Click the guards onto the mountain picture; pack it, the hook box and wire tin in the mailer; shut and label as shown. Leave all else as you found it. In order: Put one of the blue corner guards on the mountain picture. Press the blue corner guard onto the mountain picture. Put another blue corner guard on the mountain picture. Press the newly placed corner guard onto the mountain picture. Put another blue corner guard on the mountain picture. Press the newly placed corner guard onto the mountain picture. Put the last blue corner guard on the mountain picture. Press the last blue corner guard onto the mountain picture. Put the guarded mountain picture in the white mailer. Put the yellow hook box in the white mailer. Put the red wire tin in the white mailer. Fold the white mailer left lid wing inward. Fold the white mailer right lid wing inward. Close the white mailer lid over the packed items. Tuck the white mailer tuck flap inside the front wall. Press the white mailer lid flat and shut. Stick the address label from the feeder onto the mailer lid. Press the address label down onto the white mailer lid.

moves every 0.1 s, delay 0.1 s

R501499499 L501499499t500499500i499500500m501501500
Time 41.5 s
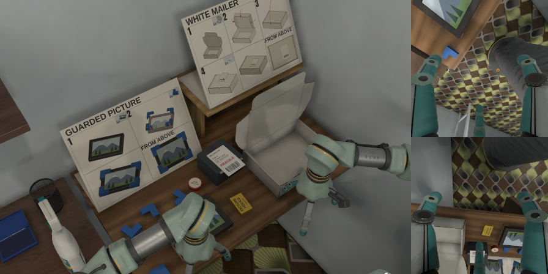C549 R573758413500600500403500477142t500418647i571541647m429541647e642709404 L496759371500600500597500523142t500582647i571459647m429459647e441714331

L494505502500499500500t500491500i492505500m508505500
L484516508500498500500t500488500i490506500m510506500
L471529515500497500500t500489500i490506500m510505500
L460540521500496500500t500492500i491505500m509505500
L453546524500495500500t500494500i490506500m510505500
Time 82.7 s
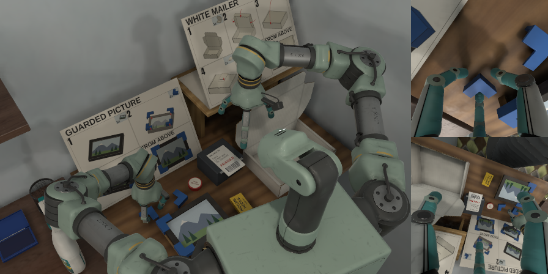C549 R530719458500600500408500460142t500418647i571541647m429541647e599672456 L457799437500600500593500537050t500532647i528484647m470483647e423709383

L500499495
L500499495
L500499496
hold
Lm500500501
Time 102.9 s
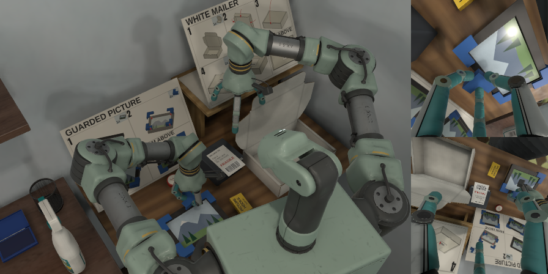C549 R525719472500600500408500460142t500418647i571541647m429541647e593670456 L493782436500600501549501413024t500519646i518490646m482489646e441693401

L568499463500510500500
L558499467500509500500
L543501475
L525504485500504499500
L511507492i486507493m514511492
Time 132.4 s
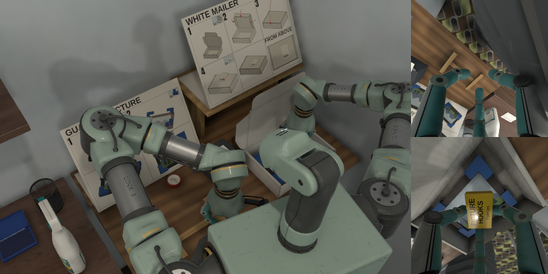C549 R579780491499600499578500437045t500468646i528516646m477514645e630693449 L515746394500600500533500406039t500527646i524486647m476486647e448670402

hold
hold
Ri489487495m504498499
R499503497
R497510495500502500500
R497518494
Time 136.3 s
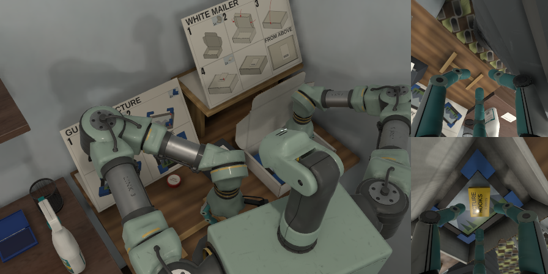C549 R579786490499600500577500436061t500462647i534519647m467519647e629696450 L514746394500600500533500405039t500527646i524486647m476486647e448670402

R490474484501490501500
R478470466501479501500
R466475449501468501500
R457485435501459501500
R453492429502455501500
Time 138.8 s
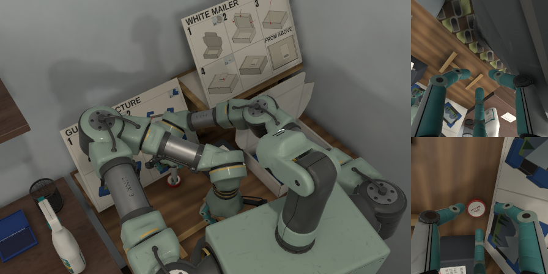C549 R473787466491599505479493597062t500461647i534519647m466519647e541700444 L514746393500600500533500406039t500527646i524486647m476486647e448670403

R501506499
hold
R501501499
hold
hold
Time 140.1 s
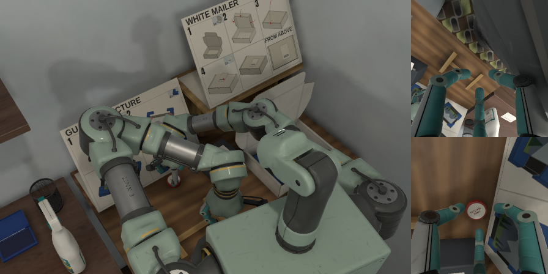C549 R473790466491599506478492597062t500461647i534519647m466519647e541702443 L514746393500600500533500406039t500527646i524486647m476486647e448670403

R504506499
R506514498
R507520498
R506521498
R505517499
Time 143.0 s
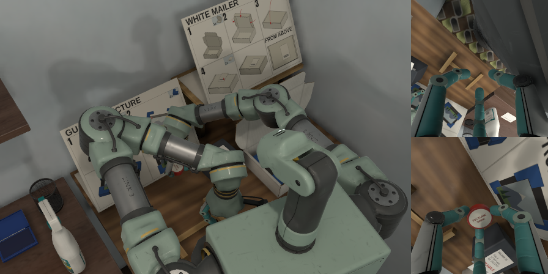C549 R479779465490599505553501585044t500471646i526515646m474515646e549693449 L514746393500600500533500405039t500527646i524486647m476486647e448670403

R546483484493567503500
R548491483493567503500
R550496482493567503500
R550497482493567503500
R549498482493567503500
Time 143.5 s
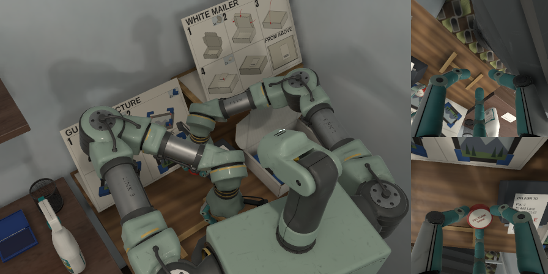C549 R496772460491599505599509510044t500471646i526515646m474515646e567687456 L514746393500600500533500406039t500527646i524486647m476486647e448670403

R549499482493567503500
R549499482493567503500
R549499482493567503500
R549499482493567503500
R550499484492567502500
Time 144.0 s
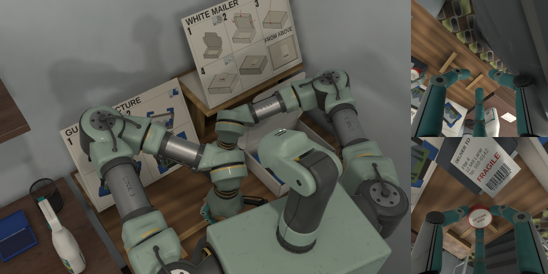C549 R515772453490599504569510428044t500471646i526515646m474515646e587691458 L514746394500600500533500406039t500527646i524486647m476486647e448670403

R550499486492567502500
R550499491492567502500
R550499498493567502500i486493494m513491494
R548499508493567502500
R545499518493567502500
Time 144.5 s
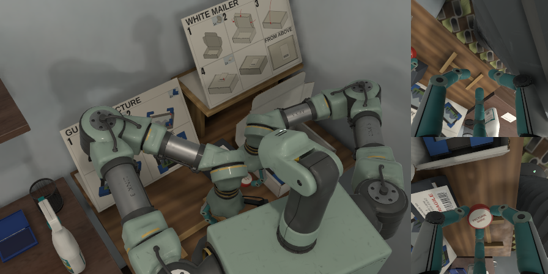C549 R535772449490599503485502401044t500471646i526515646m474515646e609698456 L514746394500600500533500406039t500527646i524486647m476486647e448670403

R539499528493567502500
R533498535493567502500
R528498540493566501500
R525498543493566501500
R524499544493566502500e512507493
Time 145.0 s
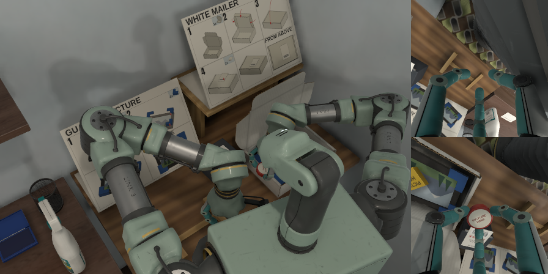C549 R550772460490599503413492451044t500471646i525515646m473515646e625704450 L515746394500600500533500406039t500527646i524486647m476486647e448670403

R523500545493566502500
R523502545493566502500t500511496i487492495m514493495
R522505544493566502500
R520510539494560501500
R514515528495549501500e496520497
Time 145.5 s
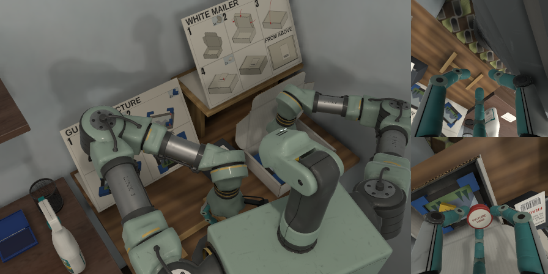C549 R559773478489599502408490539044t500471646i526515646m473515646e629707448 L515746394500600500533500406039t500527646i524486647m476486647e448670403

R509518519497539500500e491536494
R505516511498526500500e492537492
R503510505499515500500e493528494
hold
R501500499
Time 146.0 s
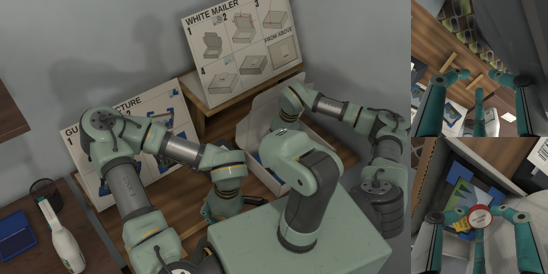C549 R563779487490599501440492579044t500471646i526515646m474515646e627718445 L514746394500600500533500405039t500527646i524486647m476486647e448670403

R500499498500501500500
hold
hold
R499503498
R498511498
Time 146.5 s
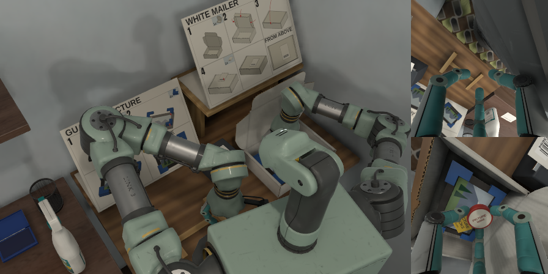C549 R564780487489599502442492581044t500471646i526515646m474515646e627719445 L514746394500600500533500406039t500527646i524486647m476486647e448670402

R498520498
R499526499
R499528499
R500527499
R499521499
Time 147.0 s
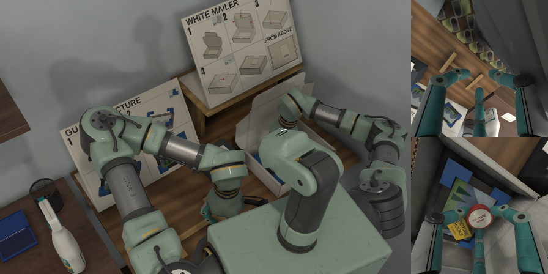C549 R563788487490599501442493581044t500471646i526515646m474515646e626723444 L514746394500600500533500406039t500527646i524486647m476486647e448670403

R500515498
hold
R500503498
hold
Ri488491495m515493495
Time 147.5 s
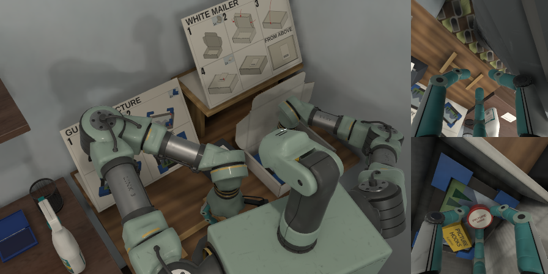C549 R563794487490599502441493581044t500471646i526515646m474515646e625726443 L514746394500600500533500406039t500527646i524486647m476486647e448670403

hold
hold
hold
hold
R498498499
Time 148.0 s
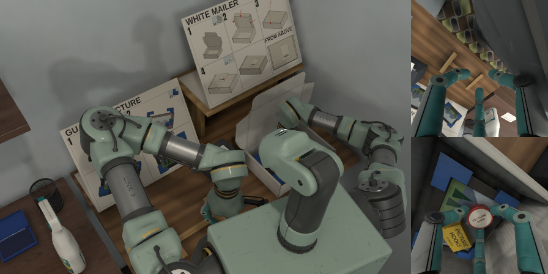C549 R563794487490599502441493581044t500471646i527515646m475516646e625727443 L514746394500600500533500406039t500527646i524486647m476486647e448670403

R497498499i486492495m513492495
hold
hold
R499498498
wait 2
Rt500510497i487493496m512492496
Rt500504498i494497498m505496498
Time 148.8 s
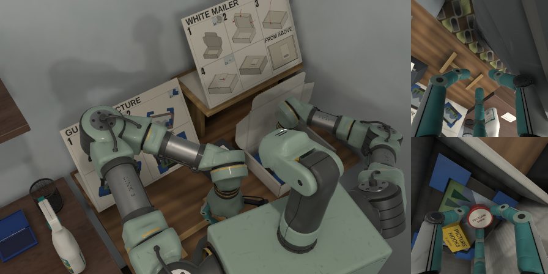C549 R563794487489599502441492581044t500471646i527515646m474516646e624727443 L514746394500600500533500406039t500527646i524486647m476486647e448670403

Rt500499500i501500500m500501500
Rt500498500i502501500m499501500
Rt500497500i503501500m498502500
Rt500496500i503502500m497502500
Rt500495500i503502500m496502500
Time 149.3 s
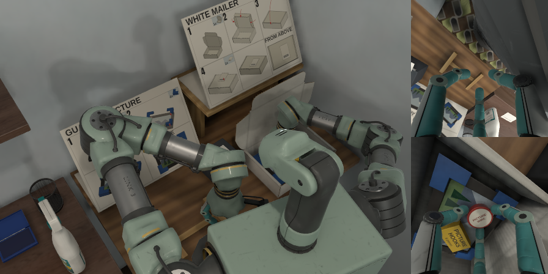C549 R563794487489599502441492581049t500468646i529516647m472517647e625727443 L514746394500600500533500406039t500527646i524486647m476486647e448670403

hold
hold
R500494499m499500500
R500488499
R500479499
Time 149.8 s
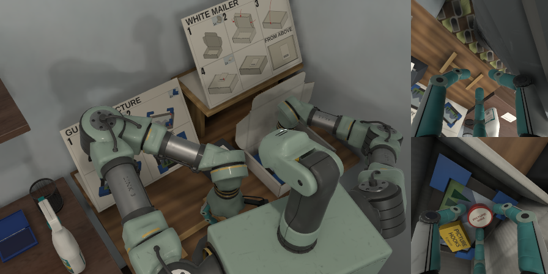C549 R563794487490599502441492581057t500463646i532518647m469519647e625726443 L514746394500600500533500406039t500527646i524486647m476486647e448670403

R500472498
R500474498
hold
hold
hold
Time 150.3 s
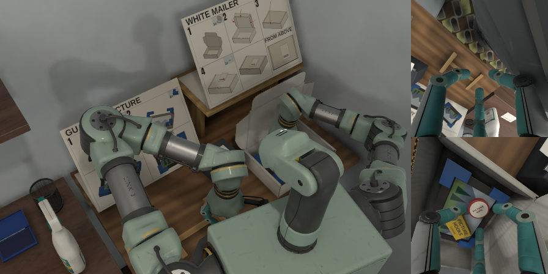C549 R563786487489599502442492581057t500463646i532518647m469518647e626722444 L514746394500600500533500406039t500527646i524486647m476486647e448670403

hold
R508498495501487498500t500498500i502501500m498501500 Lt500499500i498501500m502501500
R517499490502473497500t500494500i506504500m494503500 Li497502499m503502499
R526499486503459496500 Lt500494498i492505497m508505497
R531499485503452495500 Lt500499500i499501500m502501500
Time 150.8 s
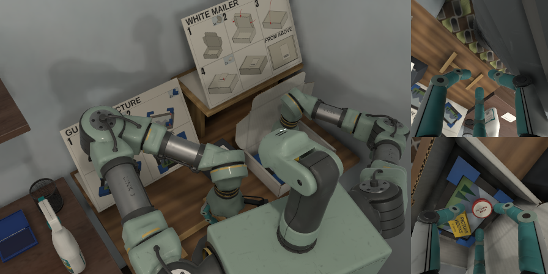C549 R566786486491600501429493570064t500460646i535520647m466520647e628721444 L514746394500600500533500406036t500527646i522487646m478487646e448670403

R532500484502449495500 Lt500495499i494504498m506503498
R532500484502448494500 Lt500499501i501499501m499499501
R531500485501451495500 Lt500497500i496502499m504502499
R527499486500456495500 Lt500502501i502499501m498499501
R520499489500469496500 Lt500501500i502499501m498499501
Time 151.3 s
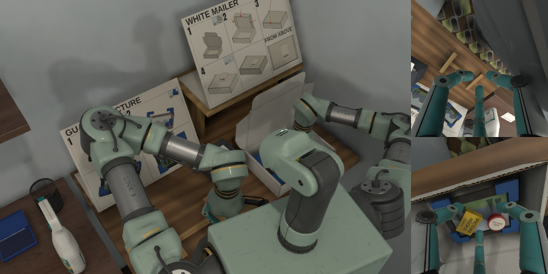C549 R578786480497600501401497510070t500458646i537522647m463521647e637715441 L515746394500600500533500405025t500522646i517490645m483490645e448670402

hold
R504499496500493499500
hold
hold
hold
hold
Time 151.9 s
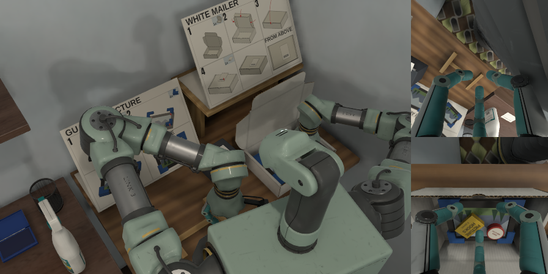C549 R582786478500600500401500490070t500457646i537522647m463521647e640713440 L514746394500600500533500406030t500523646i520489646m481489646e447670402

hold
hold
L499499498
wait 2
R501504493 L499499498
R502509486
R504509477
R505505472
R507501468i501499500
R507501466
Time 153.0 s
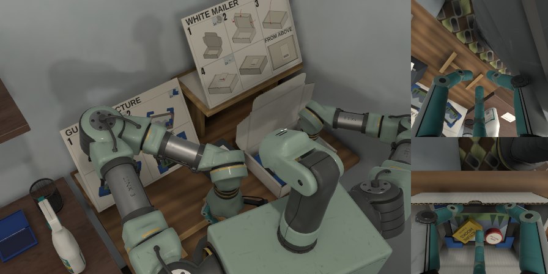C549 R583789474500600500401500490069t500457646i536522646m463521647e642714438 L514746393500600500533500406030t500523646i520489646m481489646e447670402

R507501465i503499500
R506499467
R504488476i504499501
R502474487i505499501
R500460496
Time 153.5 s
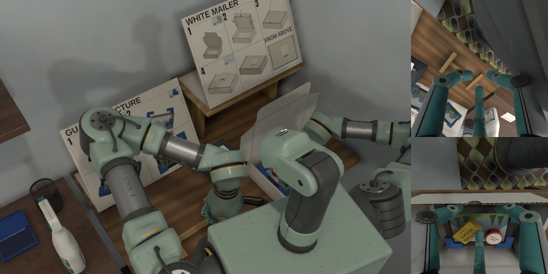C549 R586788462500600500401500490069t500457646i536521646m463521647e648713433 L514746393500600500533500405030t500523646i520489646m481489646e447670402

R499454500500501500500i502500500
R499464500i499501500
hold
R500490499
Ri499500500
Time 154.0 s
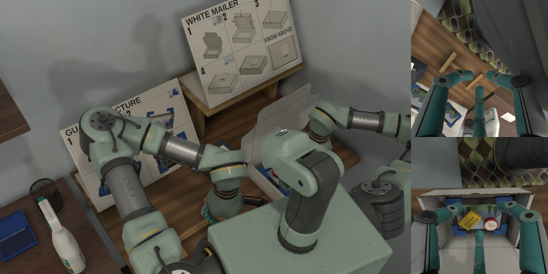C549 R586775461500600500400500491070t500457646i539522647m463521647e650707433 L514746393500600500533500406030t500523646i520489646m481489646e447670402

hold
hold
R508498489
R518497479
R529497467
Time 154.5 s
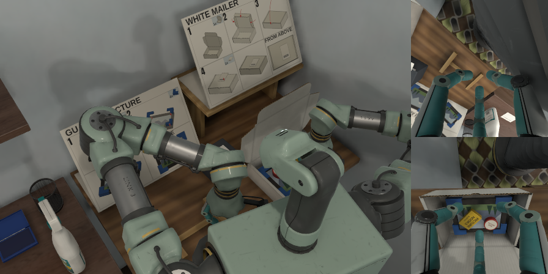C549 R587774460500600500400500491070t500457646i538522647m463521647e651707433 L514746394500600500533500406030t500523646i520489646m481489646e447670402

R535496461
R535496461
R530496466
R519497477
R509498487
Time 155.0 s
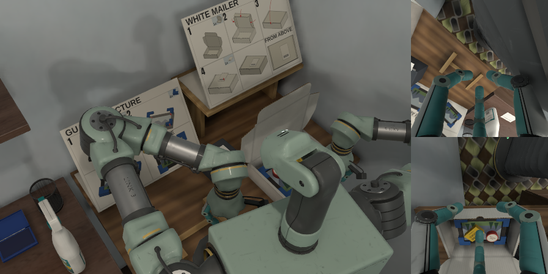C549 R600773447500600500400500491070t500457646i538522647m463521647e663701421 L515746393500600500533500405030t500523646i520489646m481489646e447670402

hold
hold
hold
hold
hold
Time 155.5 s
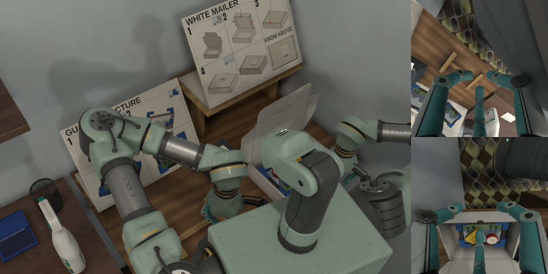C549 R601773445500600500400500491070t500457646i538522647m463521647e665699419 L514746394500600500533500406030t500523646i520489646m480489646e447670402

hold
B500499495
B501498482
B503495464
B504493449
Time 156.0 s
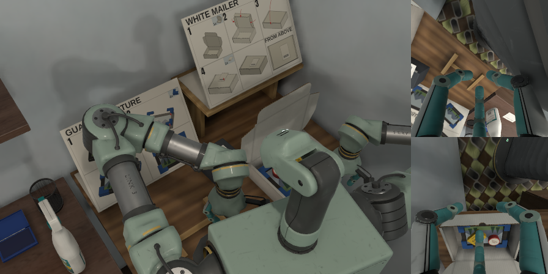C549 R605773443500600500400500494070t500457646i538522647m463521647e667699417 L516746395500600500529500404030t500523646i520489646m480489646e449670405

B504492440
B504491438
B503492444
B502494457
B501497475
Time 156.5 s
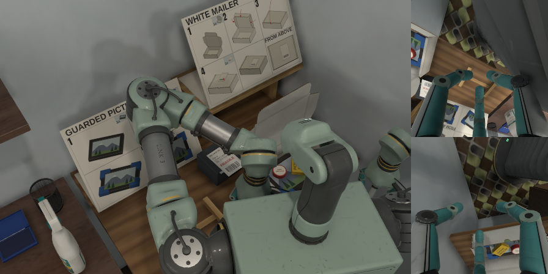C549 R630774432499600500401499515070t500457646i538522647m463521647e684699393 L533746403500600500509500400030t500523646i520489646m480489646e468670426

hold
hold
hold
hold
hold
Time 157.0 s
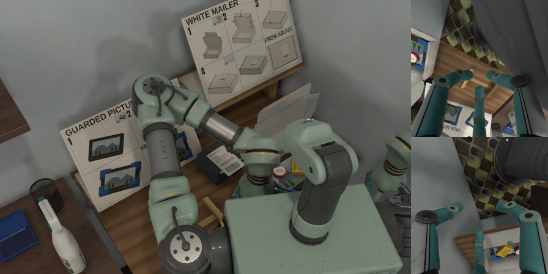C549 R632773430500600500402500517070t500457646i538522647m463521647e686699388 L534746403500600500506500400030t500523646i520489646m480489646e472670429

R502499498
hold
hold
hold
hold
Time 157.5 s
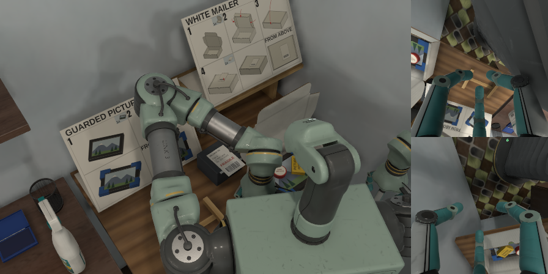C549 R632773430500600500402500517070t500457646i538522647m463521647e687699388 L535746403500600500506500400030t500523646i520489646m480489646e472670430

hold
hold
hold
R499484498500498500500t500491500i506504500m493504500 L499482500500486500500
R499468499500497500500t500485500i512507500m487508500 L499465503500471500500
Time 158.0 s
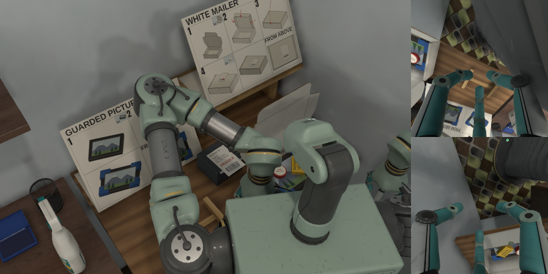C549 R632773430500600500402500517070t500457646i538522647m463521647e687699388 L535746403500600500507500400030t500523646i520489646m480489646e472670430

R499446499501494501500m488507500 L498450515500454500500
R499432499501491501500 L497447527500443500500
R499422498501489501500t500497500 L497456543500436500500
R499417498501488501500 L497469556500434500500
R498415500501488502500 L496482566500433500500
